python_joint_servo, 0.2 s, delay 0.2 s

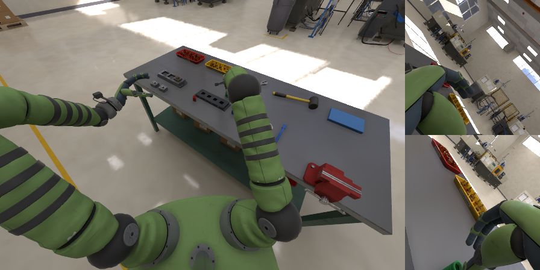R joints -24 60 -46 71 9 4 -3, 899 -287 91, 27 -24 -93, 96 -2 28, 50, tips 14 9 146, 23 73 144, 6 73 144. L joints 4 17 -13 122 -66 -64 110, 627 182 331, 22 -97 2, -97 -22 -10, 118, tips 15 27 141, 23 -110 144, 6 -110 144. Torso joints 498. Camera 47 -7 702, 59 -7 -81, -11 -99 0
right.servo_j([-0.423, 1.055, -0.796, 1.234, 0.154, 0.076, -0.049])
right.gripper.move(0.050)
right.move_thumb(0.014, 0.009, 0.146)
right.move_index(0.023, 0.073, 0.144)
right.move_middle(0.006, 0.073, 0.144)
left.servo_j([0.063, 0.295, -0.219, 2.136, -1.154, -1.116, 1.914])
left.gripper.move(0.118)
left.move_thumb(0.015, 0.027, 0.141)
left.move_index(0.023, -0.110, 0.144)
left.move_middle(0.006, -0.110, 0.144)
torso.move(0.498)

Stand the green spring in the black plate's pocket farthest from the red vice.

right.servo_j([-0.173, 0.875, -0.420, 1.310, 0.106, -0.006, -0.148])
right.move_thumb(0.014, 0.008, 0.146)
